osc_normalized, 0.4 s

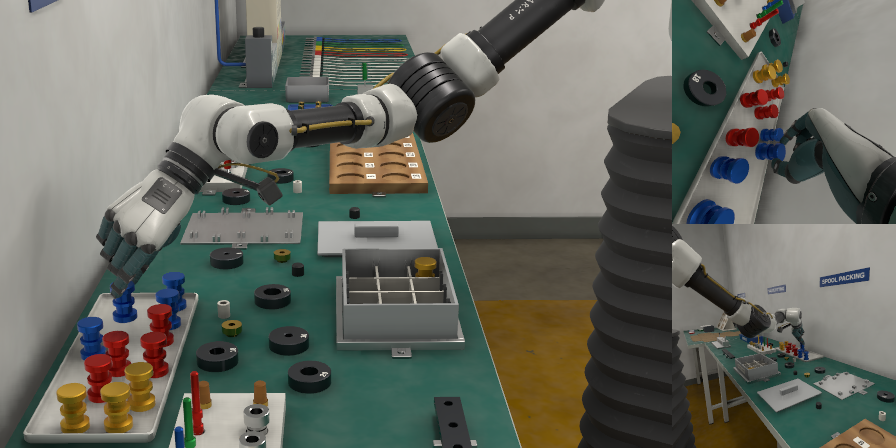R 573 -605 82, 15 -48 -87, 96 27 2, 13, tips 15 27 124, 16 66 125, 7 43 68, -10 40 60, -21 41 54. Base. Camera 1362 150 551, -81 -47 -35, -50 87 0

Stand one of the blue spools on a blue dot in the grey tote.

[0.000, 0.004, 0.160, 0.000, 0.000, 0.000, 1.00, 0.002, 0.001, -0.006, 0.000, 0.000, 0.000, 0.000, 0.000, -0.018, 0.000, 0.007, -0.009, -0.006, 0.007, -0.018, 0.000, 0.000, 0.000]
